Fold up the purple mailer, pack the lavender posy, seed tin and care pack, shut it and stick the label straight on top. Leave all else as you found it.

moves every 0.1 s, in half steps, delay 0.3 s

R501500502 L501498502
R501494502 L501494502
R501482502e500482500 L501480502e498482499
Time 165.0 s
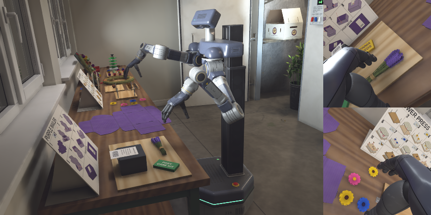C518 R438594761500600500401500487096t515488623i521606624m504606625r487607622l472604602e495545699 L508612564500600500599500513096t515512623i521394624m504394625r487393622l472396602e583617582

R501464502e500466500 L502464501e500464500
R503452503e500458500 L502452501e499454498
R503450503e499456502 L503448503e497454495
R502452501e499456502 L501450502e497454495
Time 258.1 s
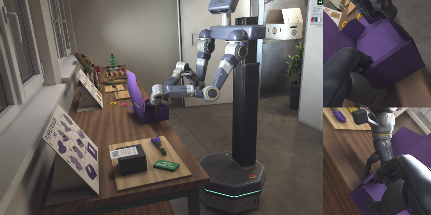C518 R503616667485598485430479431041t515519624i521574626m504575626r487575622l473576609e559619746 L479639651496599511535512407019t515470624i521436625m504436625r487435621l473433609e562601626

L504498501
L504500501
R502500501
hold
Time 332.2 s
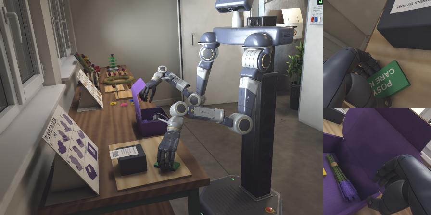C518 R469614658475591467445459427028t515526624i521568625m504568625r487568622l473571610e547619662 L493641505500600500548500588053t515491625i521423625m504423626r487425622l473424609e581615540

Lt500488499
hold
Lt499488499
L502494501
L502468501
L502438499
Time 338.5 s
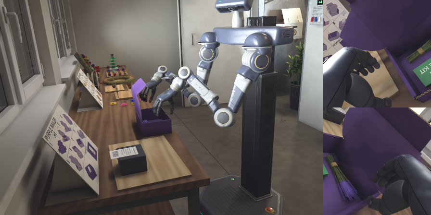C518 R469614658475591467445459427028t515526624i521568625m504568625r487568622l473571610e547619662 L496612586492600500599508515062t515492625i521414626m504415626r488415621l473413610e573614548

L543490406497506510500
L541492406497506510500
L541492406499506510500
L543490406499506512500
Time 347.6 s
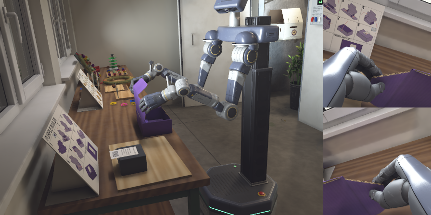C518 R450599665475558422404493526000t515539624i521552626m504554624r487554622l472549610e555617698 L469599583444557560576506565000t515461624i521448624m505448626r487447622l472450609e580617591

R533504480493534490500 L521504531512466493500
R531504478491534489500 L518504532514466494500
R531506478488534490500 L518506532516466496500
R531510478485532494500 L518510534516466500500
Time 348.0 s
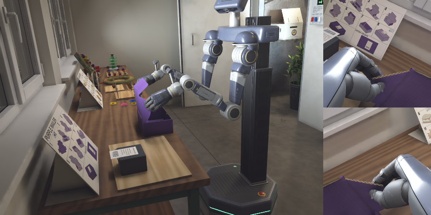C518 R456598664457557430415501552000t515539624i521552626m504554624r487554622l472549610e563619696 L474598587432557546555499583000t515461624i521448624m505448626r487447622l472450609e585619597

R532514476483532495500 L519514534517468505500
R532518474480532497500 L519518536517468507500i499503499
R532524474481532501500 L519524536516468509500
R532528474482532503500 L519528536516468511500
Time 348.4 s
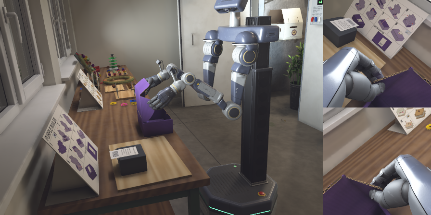C518 R462599661445554436429509569000t515539624i521552626m504553624r487553622l472549610e567619696 L477599592423554534535490593000t515462624i521448624m505448625r487448621l472450609e587619599

R534538476485526508500 L520538533511472513500
R533550484486516513500 L524550527505482518500
R534558491489506518500t503515495m501497499r501496498 L527558522502494521500
R532564496493496519500 L527562514498504520500m500508496r501504498
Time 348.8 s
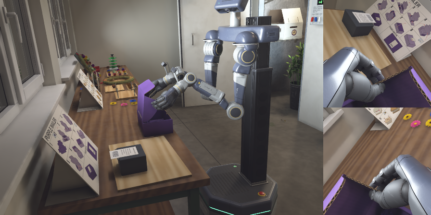C518 R468601658428544446448519583000t515538624i521552626m504554624r487554622l472549610e572620697 L482602598412544519512481597000t515462624i520448624m505447626r487447622l472450609e592620602

R523552498496492515500 L522550510498508516500
R511528497 L510528509
hold
R500508492 L498506506
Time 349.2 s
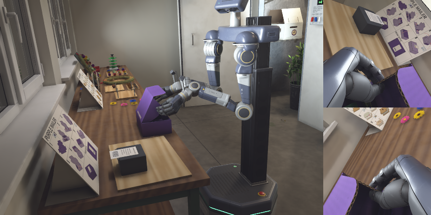C518 R475611658419528449452518586000t515539624i521553626m504555625r488554622l472549610e583621707 L487611601405529512507482598001t514462624i520447625m505446626r487447622l472450609e606621601

hold
hold
Lt504487495m500510495r500502499
Rt502507498i499494498m500498499r500498499
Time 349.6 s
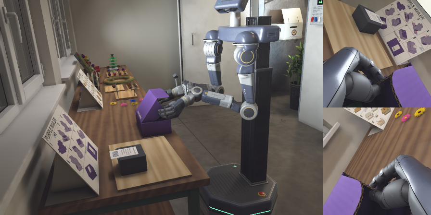C518 R476613658418525448451517585000t515539624i521553626m504555625r488554622l472549610e586621710 L489614601404525512508483598001t514462624i521446625m505446626r488447622l472450609e610621600

Rt499500500i500499500m500499500r500500501
Rt500499500i500501500m500502500r500502500l500502500
R499506496501496498500t500498500i500503500m500503500r500503500l500503500
Rt500497500i500504500m500504500r500504500l499505500
Rt500492500i500510499m500508500r500508500l499512501
Rt500485500i500518498m500518500r500514499l500522500
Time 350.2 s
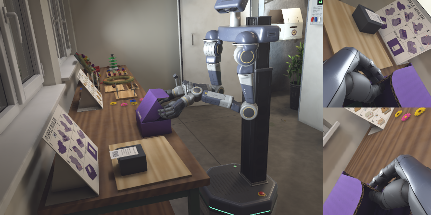C518 R476614657419525447450517585004t515537625i522555627m504555625r488555623l472549610e586621710 L489614601404525513508483598001t515462624i520447625m504446626r487448621l472450609e610621600

Rt500479499i500525497m500523499r499520500l501527500
Rt500475500i499526499m500523500r500524499l501526499
Ri499516500m500516500r501517500l501519498
Rr501512499
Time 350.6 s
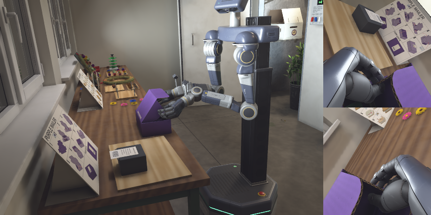C518 R476615657420526446449517584022t515529625i522565626m504565625r488564622l471562610e586621710 L489614601404525513509483598001t515462624i520447625m504446626r487448621l472450609e610621600

Rr500505500l500504499
Li500503499r500501500
Ri500499500
hold
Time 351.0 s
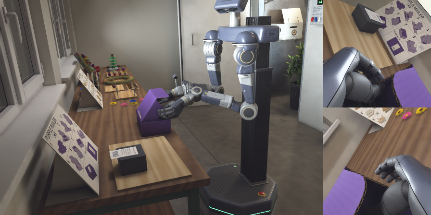C518 R476615657420526446449518584070t515505625i521590625m504589625r488588622l473590609e586621710 L488614602404525513509483598000t515462624i520447625m504446626r487448621l472450609e610621600

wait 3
R522490502
R558476508
R570466515506496500500
R554462521518488497500
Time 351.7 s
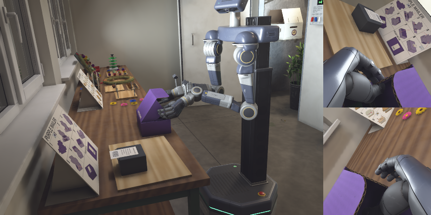C518 R476614657420526446449518584071t515504625i521589625m504590625r488590622l472592608e587621711 L488614602404525513509483598000t515462624i521447625m504446626r487448622l472450609e610621600

R533466524524484494500
R514472525528482495500
R503474526528480495500 L501504502501498498500
R501472525528480495500 L501504502499492498500
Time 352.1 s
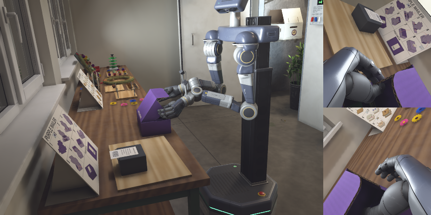C518 R488608660422530445446513583071t515504625i521589625m504590625r488590622l472592608e592619717 L489614602404525513509483598000t515462624i521447625m504446626r487447622l472450609e610621600

R503472526530480496500 L501502502497488497500t502487496m500510495r500502499
R503474526531480494500 L501500502496486499500
R504474524531480494500 L501500502496484499500
R504474522530480496500 L502500501497484497500
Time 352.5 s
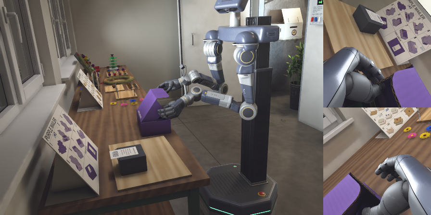C518 R490603665432546442435499576071t515504625i521589625m504590625r488590622l472592608e595619719 L489614602404526510506484598000t515462624i521447625m504447626r487448622l472450609e609621600

R502476523532480496500 L502500501497486497500
R502476521533480495500 L502498501496486499500
R501474517531480494500 L502498501496488499500
R499476512529480493500
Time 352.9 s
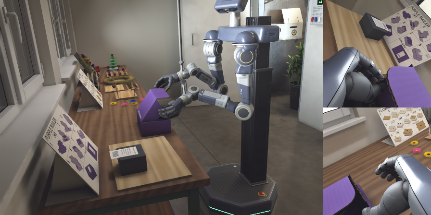C518 R491598671443561445423486563071t515504625i521589625m504590625r488590622l472592608e593620715 L489614602404527498495487599000t515462624i521448624m503447626r487448621l472450609e603621601

R497476503529478493500
R497476497530478496500
R493480488530478496500
R490482475529476493500
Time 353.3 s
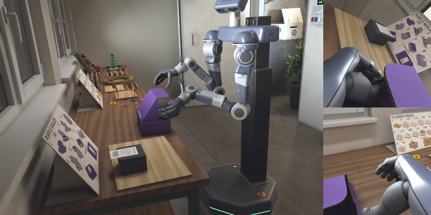C518 R491593675456577454413476543071t515504625i521589625m504590625r488590622l472592608e581621703 L489614602405528490487490599000t515462624i521448624m503447626r487448621l472450609e599621602

R486482461527476493500
R482484445525476492500 Lt501488496
R478486436525474492500
R478486431525474492500
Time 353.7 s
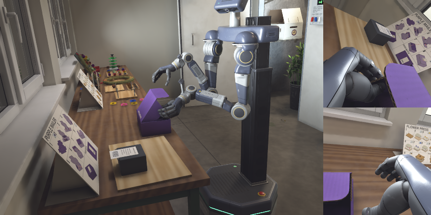C518 R490589673465586464407473524071t515504625i521589625m504590625r488590622l472592608e570620694 L489614602405528490487490599000t515462624i521448624m503447626r487448621l472450609e599621602

R478486431523476492500
R478486430523474492500e451460451
R478486430525474492500
R479488428523474492500
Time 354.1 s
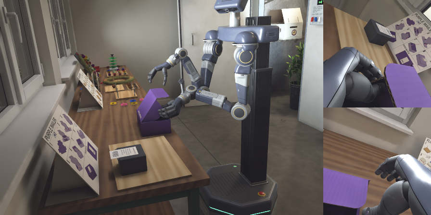C518 R485586660477594476403476500071t515504625i521589625m504590625r488590622l472592608e555614683 L489614602405528490487490599000t515462624i521448624m503447626r487448621l472450609e600621602

R481498433521478491500
R491516435515484490500
R500534440509490490500
R508544450505496491500
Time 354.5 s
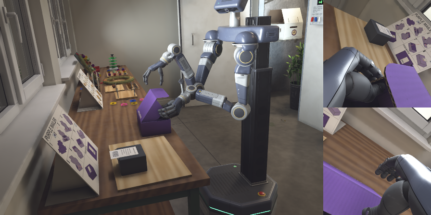C518 R480584642488599492404487475071t515504625i521589625m504590625r488590622l472592608e543602672 L489614601405528490487490599000t515462624i521448624m503447626r487448621l472450609e600621601

R509536467504500495500
R506516487
hold
R501498502498500499500 Lt500488495i500502499m501510494r501501500
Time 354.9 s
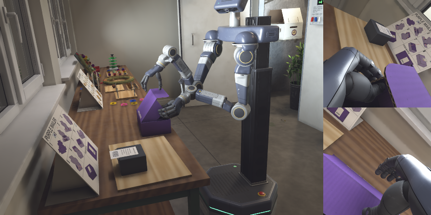C518 R480592631496600499405496468071t515504625i521589625m504590625r488590622l472592608e544602669 L489614601405528490487490599000t515462624i521448624m503447626r487448621l472450609e600621601

Rt501501499
hold
hold
hold
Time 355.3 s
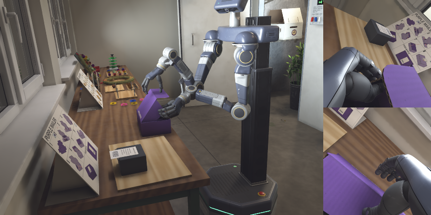C518 R480593630497600499405497468071t515504625i521589625m504590625r488590622l472592608e545602669 L489614601405528490487490599000t514462624i521448624m503447625r487447622l472450609e600621601

hold
R502498501
hold
hold
hold
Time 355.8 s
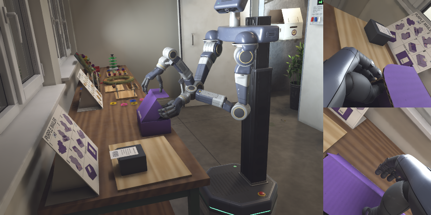C518 R480593630497600499405497469070t515505624i521589625m504590625r488590622l472592608e545602669 L489614601405528490487490599000t514462623i521448624m502448625r487447622l472450609e600621601

Lt500494498i500501500m501505497
Lt501500500i500501500m500501500r500501500
Lt500501500i500498500m500498500r500498500l500498500
Lt500502500i500497500m500497500r500497500l500497500
Lt500503500i500495500m500496500r500496500l500495500
Rt500499501 Lt500508500i500491500m499489499r500491500l499490500
Lt500516501i500483501m500483500r500477500l499482500
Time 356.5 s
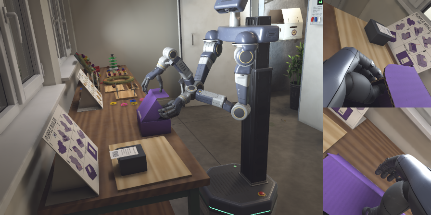C518 R480592630497600499405497469070t515505624i521589625m504590625r488590622l472592608e545602669 L489614601405528490487490599002t515464624i521447624m502446626r487447622l473449609e600621601

Lt500523500i500478501m501475499r500477500l499478501
Rt499500500 Lt500527501i500473501m501480501r499476500l500471500
Lt501524501i500472500m502474500r500477499l500475497
Lt500518500i500482500m501481500r500482499l501483496
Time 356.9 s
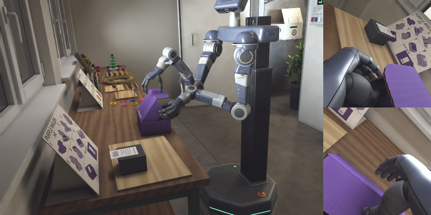C518 R480592630497600499405497469070t515504625i521589625m504590625r488590622l472592608e545602669 L489614601405528490487489599028t515475624i521434625m502432625r487430622l472435610e600621601

Li500489499r501488499l501490496
hold
Li500498500l500495498
hold
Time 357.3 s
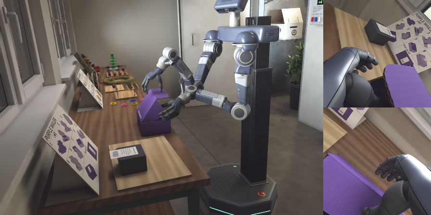C518 R480592630497600499405497469070t515504625i521589625m504590625r488590622l472592608e545602669 L489614601405528490487489599085t515504625i521404626m503403625r487403621l472407608e600621601

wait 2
Lm501500500
L521490506
L556476516
L566470516497504497500
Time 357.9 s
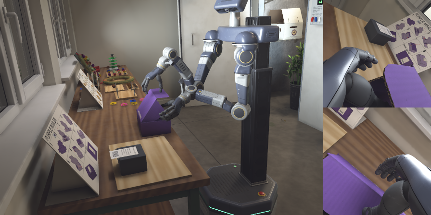C518 R480592630497600499405497469070t515504625i521589625m504590625r488590622l472592608e545602669 L489614601405528490487489599090t514506625i521401626m504401625r488400621l472401605e600621601

L551476502490514491500
L528484489485522486500
L510490480484524483500
L500494477484526483500
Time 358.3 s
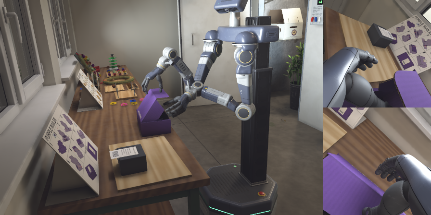C518 R480592630497600499405497469070t515504624i521589625m504590625r488590622l472592608e545602669 L499609604405530492490492599090t514506625i521401626m504401625r488400621l472401605e606621600

L498496479482526483500
L500494479482526483500
Rt501500500 L500494477482526483500
L498494477482526483500
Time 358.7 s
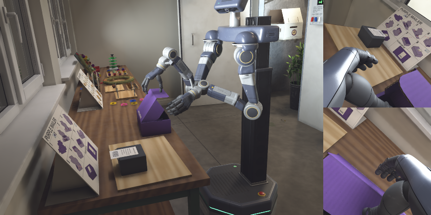C518 R480592630497600499405497469071t514504624i521589625m504590625r488590622l472592608e545602669 L501608600410542506508504600090t514506625i521401626m504401625r488400621l472401605e616620599

L498494479482524483500
L498494479482524483500
L498496479482526483500
L498494479482526483500
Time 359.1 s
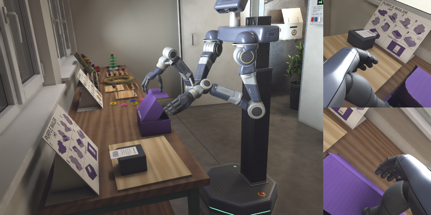C518 R480592630497600499405497469071t515504624i521589625m504590625r488590622l472592608e545602669 L501607595420557517532516594090t514506625i521401626m504401625r488400621l472401605e619620601

L498494479482526483500
L495496480482526483500
L495496480482526483500
L495496482482526483500
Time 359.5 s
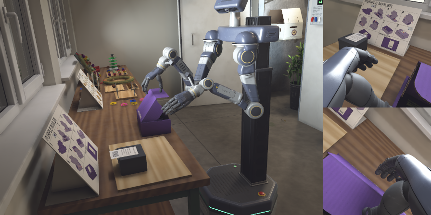C518 R480592630497600499405497468071t515504624i521589625m504590625r488590622l472592608e545602669 L500607590431568523549521585090t514506625i521401626m504401625r488400621l472401605e617620602

Rt501501499 L494498484482528483500
L490498485481528484500
Rt501501500 L487500486481528484500
L485502487481528486500
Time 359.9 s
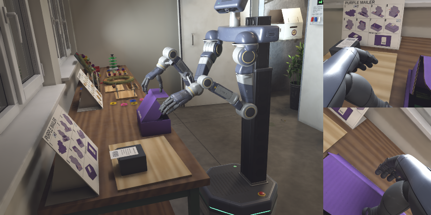C518 R480592630497600499405497468071t515504624i521589625m504590625r488590622l472592608e545602669 L499607585448581526570524567090t514506625i521401626m504401625r488400621l472401605e604621603

L480502488482530489500
L477504492484530491500
L472506494483530493500
R505506504499502502500 L469510498483532493500
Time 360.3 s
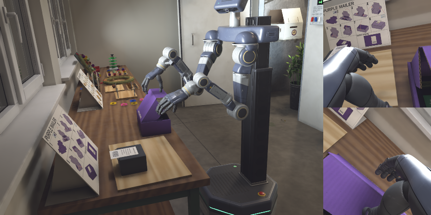C518 R480592630497600499405497468070t515505624i521589625m504590625r488590622l472592608e545602669 L496608582462589524585523547090t514506625i521401626m504401625r488400621l472401605e592621601

R512522503499504504500 L465512500485532496500
R516534502499504504500 L462512504487532496500
R517536505498502506500t500499500 L459512505486532498500
R517536505498502508500 L460514503486532498500
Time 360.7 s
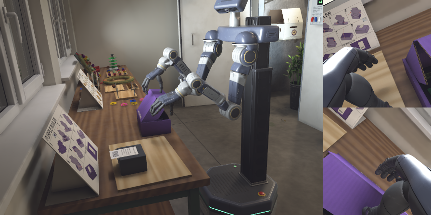C518 R481594630496600499405496470070t515505624i521589625m504590625r488590622l472592608e545602670 L490610581472593522594523525090t514506625i521401626m504401625r488400621l472401605e585619599

R517536505497502512500 L460514503486532498500
R513536504495502517500 L460514503486532498500
R511534505494500523500t500500501 L460514503486532498500
R509524505492500521500 L459514505486534498500
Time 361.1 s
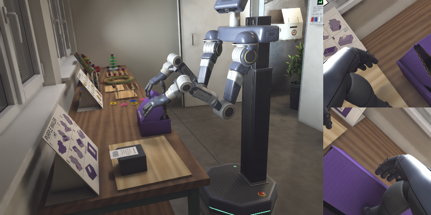C518 R484601630491600498405491472070t515504624i521589625m504590625r488590622l472592608e551608674 L481613582479596518598522498090t514506625i521401626m504401625r488400621l472401605e575616595

R506512502495500511500 L459514505486534498500
L460522510488532499500
R498502501 L462534518488530499500
Rt500502500 L472548532490522499500
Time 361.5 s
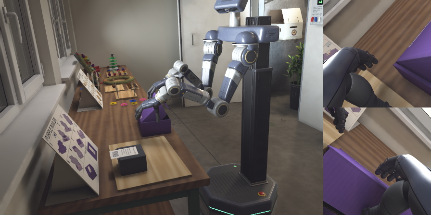C518 R486607631477597493407476473072t515503625i521589625m504590625r488590622l472592608e562616684 L471617582485598512593518468090t514506625i521401626m504401625r488400621l472401605e564609590

R499500502 L488562549494512500500
L509562548
L526544534
L526522518
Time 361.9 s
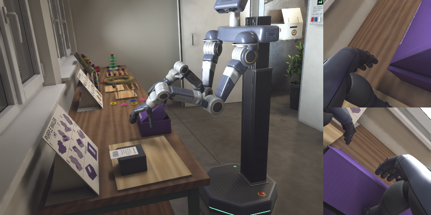C518 R485608631477597493407476473072t515503625i521589625m504590625r488590622l472591608e562616684 L465626587488599507586514451090t514506625i521401626m504401625r488400621l472401605e560606589

Rt500503499 L514508508
hold
hold
hold
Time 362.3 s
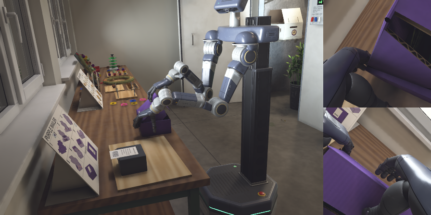C518 R486607631477597493407476473072t515503624i521589625m504590625r488590622l472591608e562616684 L468634593488599507586514451091t514506625i520399625m504401625r488400621l472401605e566611593

R492512498501500498500 Li502503501
R485524496502500494500t500504501
R482530497504500487500
R484532498505500483500
R496532501501500498500t501504501 Li502504501
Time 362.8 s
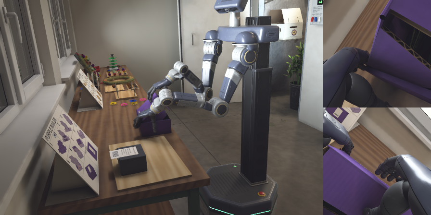C518 R485608630478597493407477472071t514504624i521589625m504590625r488590622l472592608e561616684 L468634593488599507586514451091t514506625i520399625m504401625r488400621l472401605e566611593

R510532503496500515500
R519530505494500523500t501506501 Li502504501
R523528506494500521500m500499501
R524520505499500502500t501503501i500497501r500497500l500498501
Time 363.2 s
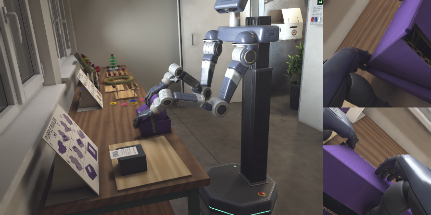C518 R482615630485599496405485472072t514502624i521589625m504590625r488590622l472592608e560615683 L468634593488599507586514452090t514506625i521400625m504401625r488400621l472401605e566611593

R524512505505500481500t501505500i500493501m500496500r500494500l500494501
R518510503509500469500t500507500i500491501m500493500
R514512502510500465500 Li500500499
R510514501510500463500t500507500m500495500 Li499498499
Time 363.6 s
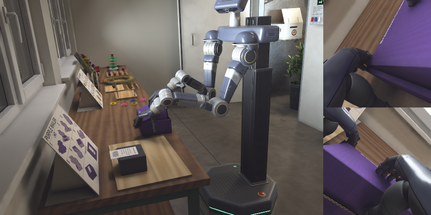C518 R486619631474596493408473473076t515502625i521593625m504594625r488590622l472591609e568619691 L468634593488599507586514452089t514506625i521402626m504401625r488400621l472401605e566611593

R510518503511498468500t500508500i500494500m500494500
R510520503508498479500t500508500i500494500r500499500 Li499498500
R508522502503500488500t500508500i500496500m500495500r500506500l500501500
R506514502t500493500i500505500m500500501r500506500l500506499
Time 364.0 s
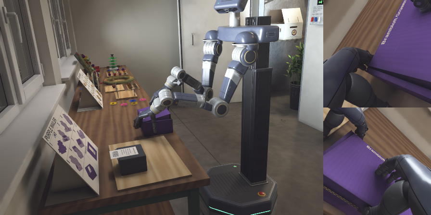C518 R489621631497600499404496472070t515505625i521588626m504592625r488584622l472585609e561616684 L469635594488599507586514451089t514506625i522403625m504401625r488400621l472401605e567611593

Ri500507500m500501501
Ri500508500
Ri500506499
R503504503 L500494500
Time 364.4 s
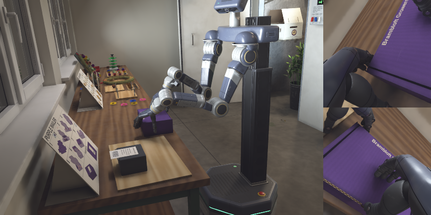C518 R490624631505600501404506472063t515510625i521585626m504589625r488589622l472590609e560615682 L469635594488599507586514451090t514506625i521401625m504401625r488400621l472401605e566611593

R503472503 L498468493
R504436507500498500500i500498500 L496440484
R508420525493492509500 L497426481
R510430544489486518500i500497501 L502426480
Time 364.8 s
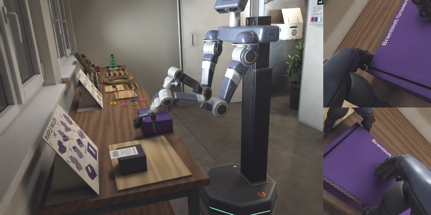C518 R490623631506600502404506472072t515504625i521592625m504590625r488590622l472591608e559614681 L469634593488599507586514451090t514506625i521401625m504401625r488400621l472401605e565610592

R511448557485482523500 L514426485503498505500
R512460561485482525500 L529430492506498510500
R513466564485482525500 L549438497508498515500
R514468562483480524500 L566444502509496519500
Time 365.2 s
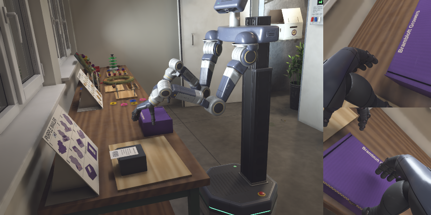C518 R491610636499600498406498466071t515504625i521590625m504590626r488590622l472591608e557614682 L468620589488599507586514451090t514506625i521401625m504401625r488400621l472401605e561607590

R512468561482480526500 L578452505512494524500
R511468563484482527500 L583458509514494525500
R511468563485482525500 L586460512514494525500
R509470563483480524500 L586460512513494527500
